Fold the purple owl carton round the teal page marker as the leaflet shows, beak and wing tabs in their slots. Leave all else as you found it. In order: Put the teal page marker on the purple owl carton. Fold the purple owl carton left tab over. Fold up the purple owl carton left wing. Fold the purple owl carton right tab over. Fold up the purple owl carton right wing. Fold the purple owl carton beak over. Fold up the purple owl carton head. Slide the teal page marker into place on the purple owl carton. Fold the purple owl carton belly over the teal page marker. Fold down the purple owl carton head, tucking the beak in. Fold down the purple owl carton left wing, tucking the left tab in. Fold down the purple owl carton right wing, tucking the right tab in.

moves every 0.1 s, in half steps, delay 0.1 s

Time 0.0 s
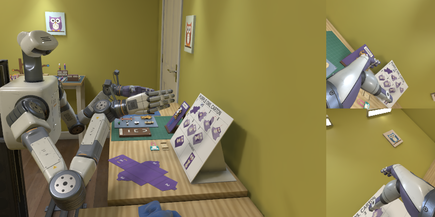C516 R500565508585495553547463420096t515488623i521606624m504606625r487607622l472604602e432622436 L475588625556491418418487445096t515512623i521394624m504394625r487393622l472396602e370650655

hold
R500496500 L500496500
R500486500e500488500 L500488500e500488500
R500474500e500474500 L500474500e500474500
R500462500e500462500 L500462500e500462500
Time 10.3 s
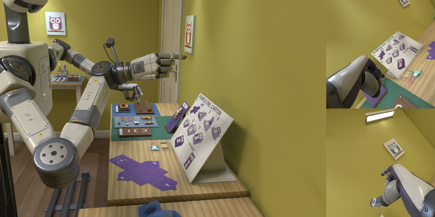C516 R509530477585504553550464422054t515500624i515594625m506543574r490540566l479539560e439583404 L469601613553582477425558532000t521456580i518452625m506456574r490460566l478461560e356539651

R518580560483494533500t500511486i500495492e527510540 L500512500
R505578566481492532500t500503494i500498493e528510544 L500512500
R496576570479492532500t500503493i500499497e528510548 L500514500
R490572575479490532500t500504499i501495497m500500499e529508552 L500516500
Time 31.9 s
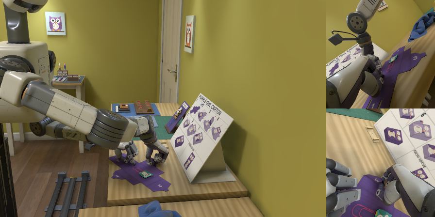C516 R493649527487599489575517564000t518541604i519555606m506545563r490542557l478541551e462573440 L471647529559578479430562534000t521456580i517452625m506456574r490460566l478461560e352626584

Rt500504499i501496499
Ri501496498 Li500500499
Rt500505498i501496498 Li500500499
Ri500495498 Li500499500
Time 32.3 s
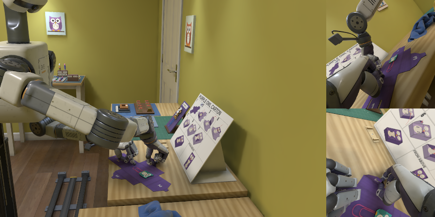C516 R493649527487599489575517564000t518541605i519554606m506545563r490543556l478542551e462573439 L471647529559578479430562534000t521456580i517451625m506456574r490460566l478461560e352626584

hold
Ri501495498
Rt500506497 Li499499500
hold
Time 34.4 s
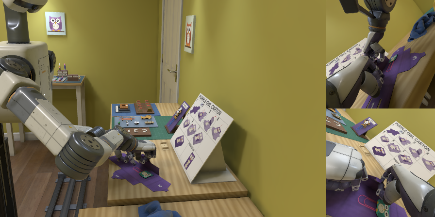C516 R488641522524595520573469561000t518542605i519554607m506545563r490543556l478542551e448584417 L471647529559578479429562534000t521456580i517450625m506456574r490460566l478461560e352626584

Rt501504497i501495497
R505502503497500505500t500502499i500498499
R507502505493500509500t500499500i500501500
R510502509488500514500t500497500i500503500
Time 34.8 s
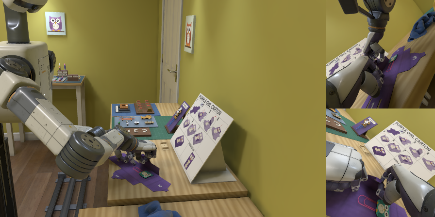C516 R488641523522596519573471561000t518542605i519555607m506545563r490543556l478542551e448584417 L471647529559578479429562534000t521456580i517449625m506456574r490460566l478461560e352626584

R514504512485500517500t500495501i500505500
R516504513485500519500t499483500i498516499m500499505r500498503l500499501
R519502515485500519500t498479502i497521500m500499506r500498506l501498505
R518498513485500517500t497483501i497516500m500500506r500499504l500499504
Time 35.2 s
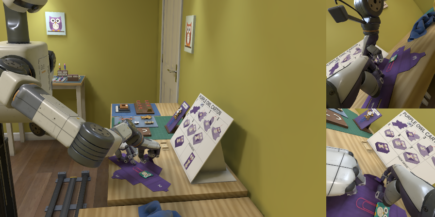C516 R490642525511599509576486563009t517531606i518566607m506544565r490542557l478541551e454579423 L471647529559578479429562534000t521456580i517449625m506456574r490460566l478461560e352626584

R516492513487500516500t498490501m500500506r500500503l500499503e530462535 L502512502
R512478508492500512500t499496500m500500505r500500502l501498503 L506504499
R504466501m500499504 L510494498
R486466490r500500502l501499503 L510484498
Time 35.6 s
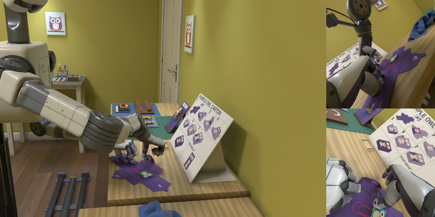C516 R492639526501600501577498564028t515517607i516577607m506544572r490541562l479539556e460572429 L471647529558579479429562534000t521456580i517451625m506456574r490460566l478461560e353626584

R466474477t501499499r500500502 L504476497i499496501
R443486461502500498500t501499500m500500501r500500502 L492474491i500499500
R422496448r500500502l500501501 L483478483500500502500i500501500
R411500440502500498500e465506435 L468486467498500502500
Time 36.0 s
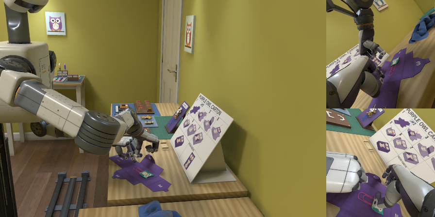C516 R484634521502600502577497564029t516516607i516577607m506543574r490541564l479538559e458570423 L471642528558579479429561534000t521456580i517452624m506456574r490460566l478461560e353626584

R406500439502500498500r500499501l500501501e460504434 L456494455497500505500i500499500
R406502439502500498500e457506436 L447500448497502505500
R409506440502500498500 L446500446497502505500
R430532455 L451500451
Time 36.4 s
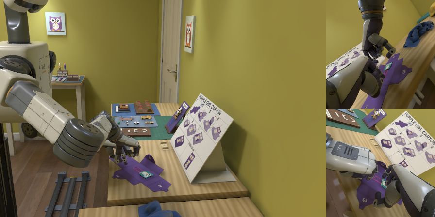C516 R465634508504600504577494564029t516516607i516577607m506544574r490540566l479539560e450572410 L462641519555580477427560534000t521456580i517453624m506456574r490460566l478461560e346626576

R457558473 L458500458499500504500
R482562489 L473508474
R495550497500498500500 L486514486
R500528500 L493514495
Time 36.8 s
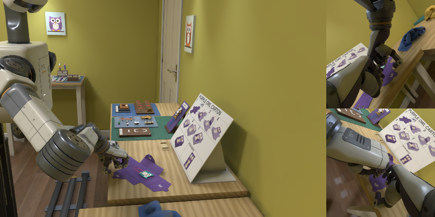C516 R457644503505600504577494564029t516516607i516577607m506544574r490540566l479539560e442577404 L455642512553581477426558533000t521456580i517452624m506456574r490460566l478461560e338624568

hold
hold
hold
L502500500
hold
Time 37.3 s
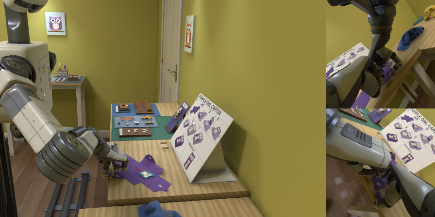C516 R457647503505600504576494565029t516516607i516577607m506544574r490540566l479539560e441579404 L454643511553581477426558533000t521456580i517452624m506456574r490460566l478461560e337623568

hold
R498498500 L502500500
hold
hold
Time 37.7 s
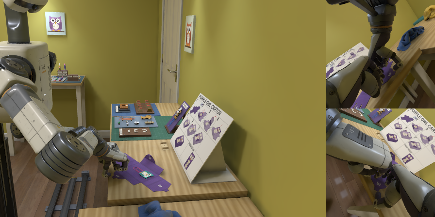C516 R456646503505600504576494565029t516516607i516577607m506544574r490540566l479539560e441579404 L454643511553581477426558533000t521456580i517452624m506456574r490460566l478461560e337624568

hold
R502510502500502500500 L500508502498502500500
R505520503500504500500e503508508 L501516504
R505520503e503506508 L499520504
R502514502 L496518503
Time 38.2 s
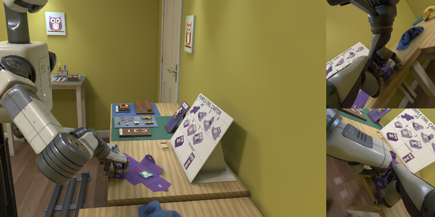C516 R457649504505600504577494563029t516516607i516577607m506544574r490540566l479539560e442580405 L454645512553581475426558533000t521456580i517452624m506456574r490460566l478461560e338624569

R500508500 L494518501
R502506502 L494516501i499497501
R507506503 L496516501i499497501
R509506507 Li500498501
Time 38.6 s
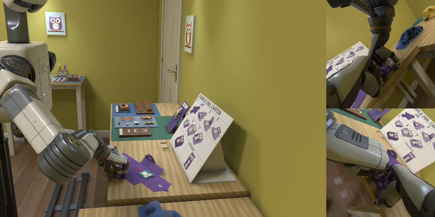C516 R457650504505600504577494563029t516516607i516577607m506544574r490540566l479539560e442580406 L453647512554580475427559533000t521456580i517448625m506456574r490460566l478461560e337623570

R511506506
R509506505 Li500501500
R507502503 Li501505499
R507500503t500501499 L502512500i501506498
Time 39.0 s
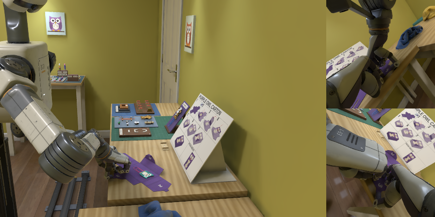C516 R458650505505600504577494563029t516516607i516577607m506544574r490540566l479539560e443581407 L453647512554580475427559533000t521456580i516447626m506456574r490460566l478461560e337623570

R507498503 Li501507498
R507496503 Li501509497
R507494503 Li502510497
R507494503 Li501509497
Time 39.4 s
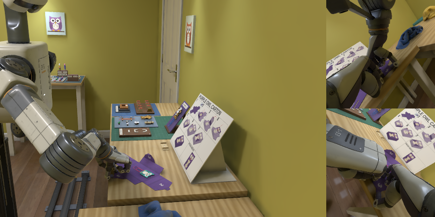C516 R459649505505600504577494563029t516516607i516577607m506544574r490540566l479539560e443580407 L453647512554580475427560533000t521456580i517448626m506456574r490460566l478461560e337623570

R507494505 Li502509497
R507494507t501501499 L500514500500502502500i502510497
R507494507
R510494509 Li501510496
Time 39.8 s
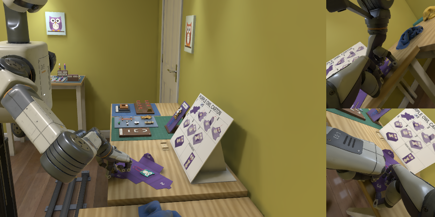C516 R460648505505600504577494563029t515516607i516577607m506544574r490540566l479539560e443580407 L454647512554580475427560533000t521456580i517450625m506456574r490460566l478461560e337623570

R512496510 L498514498i501509497
R514500512 Li501509497
R512506510t501501499
R509510507t501500500
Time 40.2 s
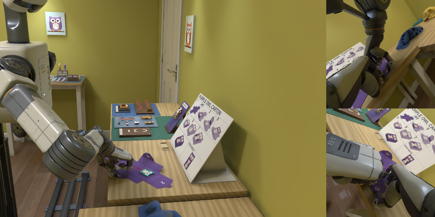C516 R461647507505600504577494563027t516518606i516577607m506544574r490540566l479539560e445580408 L454647512554580474427560533000t521456580i517451625m506456574r490460566l478461560e338623571

R507512505
R507512503t501498500 Li502510496
R505508503
R504502501t500498500 L498512500
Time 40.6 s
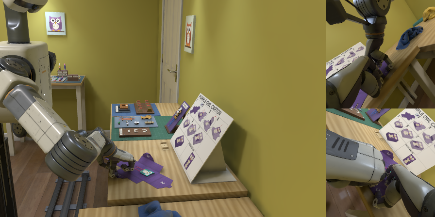C516 R463649508505600504577494563028t517518606i516577607m506544574r490540566l479539560e445581410 L454647512554580474427560533000t521456580i517451625m506456574r490460566l478461560e337623571

R502490502 L502504498
R502480500 L505492495
R502474500t499500500 L503482495i501511496
R499476496e505484495 L502478500i501508497
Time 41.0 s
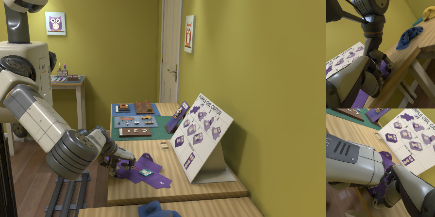C516 R463647508505600504577494563029t517516607i516577607m506544574r490540566l479539560e445580410 L454646512554581475427559533000t521456580i518456623m506456574r490460566l478461560e338624571

R496484489e500484488 L508480513500506500500i500501500
R493490481502500500500e491488481 L517484528498516498500i499495502
R485498484 L530492544498526498500i499494502
R481502493502500498500 L537498551496532499500i499495502
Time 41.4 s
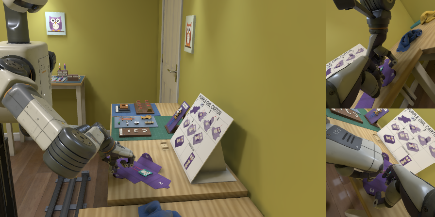C516 R462643506505600505577493563029t516517607i516577607m506544574r490540566l479539560e445577407 L456642515552580470429560538000t521457580i518456623m506456574r490460566l478461560e343625578

R484508501 L542502546496532499500i500498501
R490512500 L541502536496530499500
R494514499 L533506525496522501500i500499500
R498512500 L523510516498514500500
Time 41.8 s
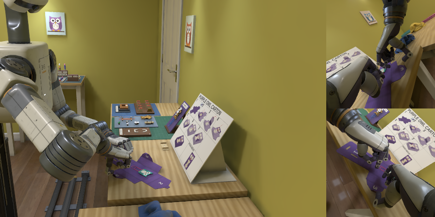C516 R459645505506600505577492563029t516517607i516577607m506544574r490540566l479539560e443579406 L464642523545579458440562551000t521456580i518453624m506456574r490460566l478461560e366618609

L509508507
R500502500 Li500501500
hold
Li500501500
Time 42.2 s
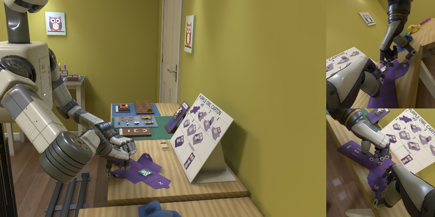C516 R459646505506600505577492563029t516517607i516577607m506544574r490540566l479539560e443580406 L466643524543579456442562553000t521456580i517453624m506456574r490460566l478461560e374612616

L502500500i500499500
hold
L500500500
Li500498501
Li500498501
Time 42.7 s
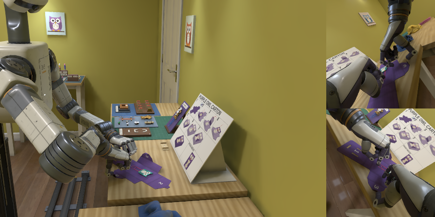C516 R459646505506600505577492563029t516517607i516577607m506544574r490540566l479539560e443580406 L466643524543579456442562553000t521456580i518455624m506456574r490460566l478461560e374612616

L498500500
Li499499500
L498502500
hold
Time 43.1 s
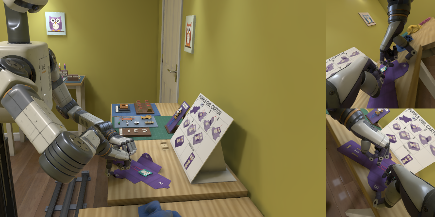C516 R459646505506600505577492563029t516517607i516577607m506544574r490540566l479539560e443580406 L466643524543579456442562553000t521456580i518453624m506456574r490460566l478461560e374612616

hold
hold
R496502503500490500500t501505500i501495500 L490500502500492500500i500498501
R492506503500480500500 L483502507500482500500
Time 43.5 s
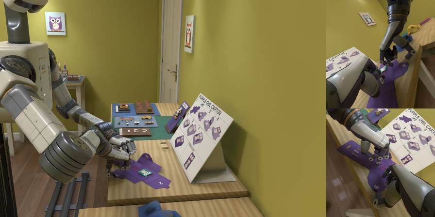C516 R459646505506600505577492563029t516517607i516577607m506544574r490540566l479539560e443580406 L466643524543579456442562553000t521456580i518455624m506456574r490460566l478461560e374612616

R492512501500484500500i501495500 L483508507500484500500
R494514499i500499500 L492512503
R496516499t500500499i500498499m500500499l500500499 L498516502
R500514498t500501500i500499500m499500500l501500500 L501518504
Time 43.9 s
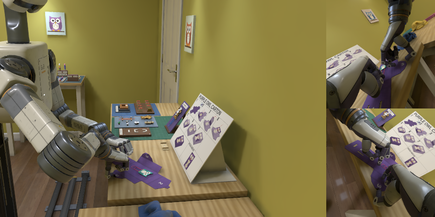C516 R457649506506600506571492570021t517522607i517572607m506544574r490540566l479539560e443579405 L463645525547579460438562548000t521456580i518453624m506456574r490460566l478461560e364617610

R500510498t499499500i500498500m500500499l500500499 L497518505
Rt500501500i500500501m500500501l500500501 L494516503
R502504502t500502500i500498500m501500500l500500499 L494516503
R505504505t501501500i500501500l500500501 Li500502499
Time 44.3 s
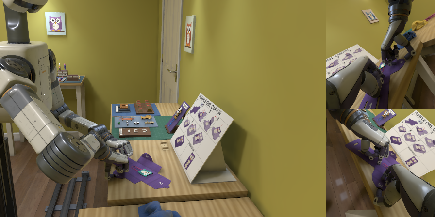C516 R457650506506600506571492570020t516522606i517571608m506543574r490540566l479539559e442580405 L463647526548578459438563547000t521456580i517450625m506456574r490460566l478461560e363617610

R507504505
R507502505t501500501i500501500 Li500504499
R505498503m499500500 Li500503499
R505494503
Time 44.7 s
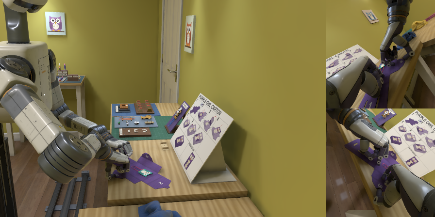C516 R458650506505600505571492570019t517523606i517571607m507544574r490540566l479539560e443580406 L463647526548578459438563547000t521456580i517449625m506456574r490460566l478461560e363617610

R505490505t500500501e509490503 Li501506498
R507486505 Li500505499
R507484507
R508484509t500502499 Li501507498
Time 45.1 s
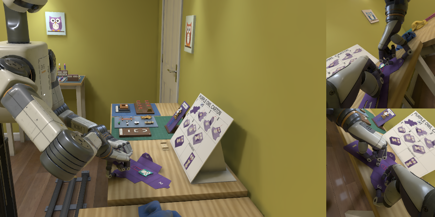C516 R458648507506600506571492570021t517521608i517571607m506543574r490540566l479539560e444579406 L463647526548578459438563547000t521456580i517449626m506456574r490460566l478461560e363617610

R512484510 Li501507498
R514484514t500503498 Li501508497
R515486516t500504498
R515490516
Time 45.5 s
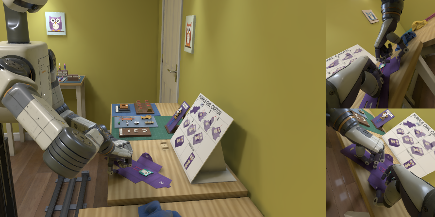C516 R460645508506600506571492570021t516521607i517571607m506543574r490540566l479539560e445577407 L463647526548578459438563547000t521456580i517451625m506456574r490460566l478461560e363617610

R514494514 Li501506498
R514496514t501503500
R510498509
hold
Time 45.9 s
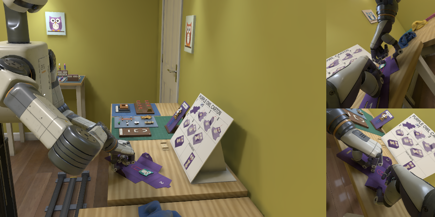C516 R462643511506600506571492570019t516524606i517571607m506543574r490540566l479539560e447577410 L463647526548578459438563547000t521456580i517451625m506456574r490460566l478461560e363617610

Li501507498
Rt501500500
Li501508497
R502504500t500498500i500495500
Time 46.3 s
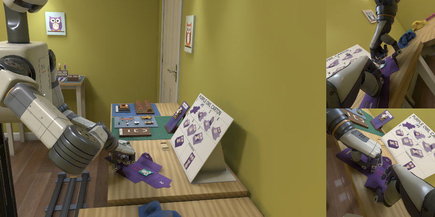C516 R463643511506600506571492570018t517525606i517571607m506543574r490540566l479539560e447577410 L463647526548578459438563547000t521456580i517450625m506456574r490460566l478461560e363617610

R503510495
R504514489t500498501i501495500
R506516485502498498500i501495500 Li502510496
R507518481503498495500i501495500
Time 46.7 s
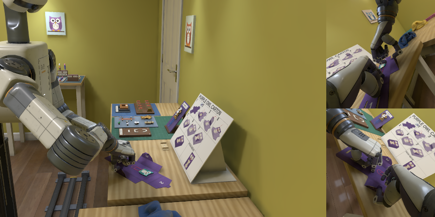C516 R463644510506600506571492570016t518524605i517566608m506543574r490540566l479539560e447577409 L463647526548578459438563547000t521456580i517450625m506456574r490460566l478461560e363617610

R505514483505498495500i500495500
R504508485505500495500i500495500 Li502510496
R504508487505498495500i500495500 Li501511496
R506508489505498495500i501495500
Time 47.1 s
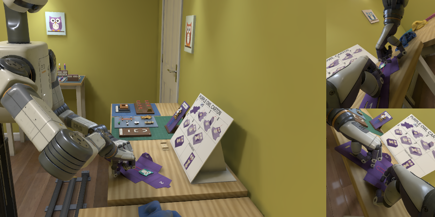C516 R464647507509599509570487570015t517522607i518561608m506543574r490540566l479539560e443578405 L463647526548578459438563547000t521456580i518451625m506456574r490460566l478461560e363617610

R505510491506498497500i501495500
R501508494504500497500i501495500
Ri500495500
R498502498t500501500i500499500
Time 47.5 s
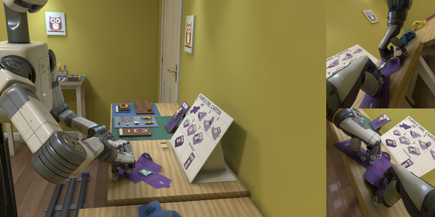C516 R465649505512599512569483571012t517522607i519555608m506543574r490540566l479539560e440578403 L463647526548578459438563547000t521456580i517452625m506456574r490460566l478461560e363617610

R498502498t500504499i500498498m500500499l500500499
R497502496t500505500i500497500m500500501
Rt500505500i500497500 Li502511496
R498500498t500505500m500500501
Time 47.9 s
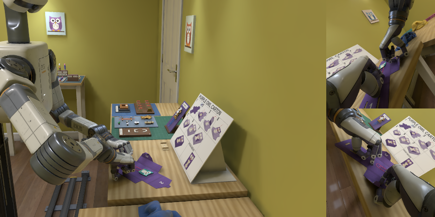C516 R464649504512599512569483571007t517526606i519552608m506543574r490540566l478539559e440579402 L463647526548578459438563547000t521456580i517452625m506456574r490460566l478461560e363617610

R498500498t500505500
Rt500505500 Li502509496
Rt500505500
R500502500t500505500 Li502510496
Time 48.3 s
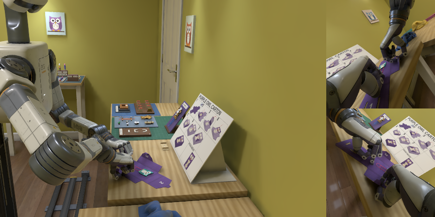C516 R464649504512599512569483571000t517532607i519552608m506543574r490540566l478539559e439579402 L463647526548578459438563547000t521456580i518452625m506456574r490460566l478461560e363617610

Rt500501499
Rt501502498i501496498m500501499
Rt501504497i501494496m500500497r500500497l501500497
Rt501506497i502492495m500500497
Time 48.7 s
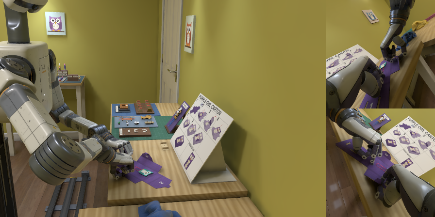C516 R464649504512599512569483571000t517534606i519551608m506543574r490540566l478539559e439579402 L463647526548578459438563547000t521456580i519452625m506456574r490460566l478461560e363617610

Rm500500497r500500497
Rt501506498m500500497r500500497l501501498 L496514501503500504500
Rm500500497r500500497l501501498 Li500511495
Rt500505499m500500497l500500498
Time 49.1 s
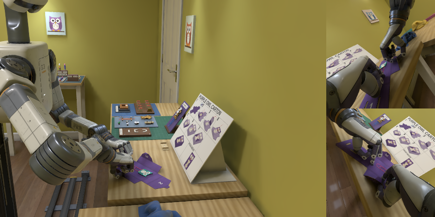C516 R464649504512599512569483571000t518537605i519550607m506543570r490540562l479540556e439579402 L463647526548578459438563547000t521456580i519452625m506456574r490460566l478461560e363617610

R499502496500500500500m500500497r500500497l500500498
Rm500500497l500500498 Li502511495
R502502498m500500497r500501498l500501498 Li502512495
R504494499495502505500
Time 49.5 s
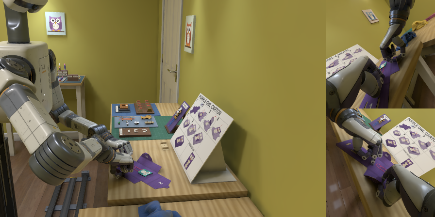C516 R463649504512598512569483571000t518537605i519551608m506543566r491540559l479540553e439579402 L463647526548578459438563547000t521456580i517452624m506456574r490460566l478461560e363617610

R509488503488504512500i502492495m500501498r499501499l500501499e532476519
R511482506481504519500e548464532
R514480510477502522500m500501498r499501499l500501499e553458540 Li502511495
R516480513476500524500
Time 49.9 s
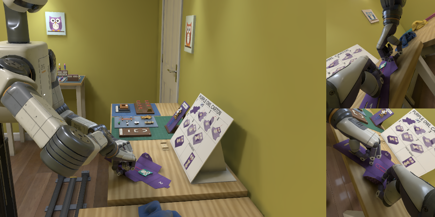C516 R464646505503600503571496570000t518537606i519550608m506544564r490541557l479541552e445575405 L463647526548578459438563547000t521456580i517452624m506456574r490460566l478461560e363617610

R517482515476500524500
R519486517476500524500r500501499
R519488519477498522500 Li501510496
R521492519481498517500
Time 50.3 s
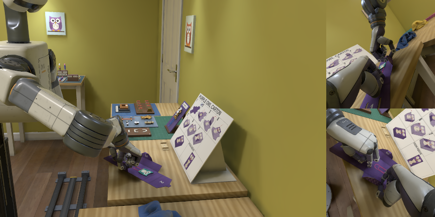C516 R467643507486598487570519569000t518536606i519549608m506545562r490542557l478542551e455568415 L463646526548578459438563547000t521456580i517453624m506456574r490460566l478461560e363616610

R519496519486500514500 L498516500i502510496
R514500512491500510500 Li502511496
hold
R504504501
